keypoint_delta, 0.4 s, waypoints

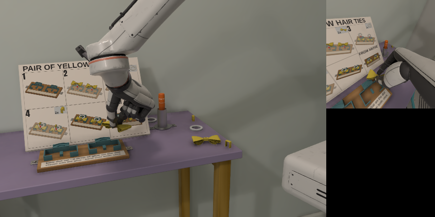R -143 300 876, -37 87 33, 67 0 75, 0, tips 21 51 177, 23 76 179, 9 63 90, -14 61 80, -31 59 73. Base. Camera 393, -1 29 96, 100 3 0

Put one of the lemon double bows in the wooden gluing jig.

R461494497485500468475500475t502510497i501490496m500501499r500501500l501500501 B500500500
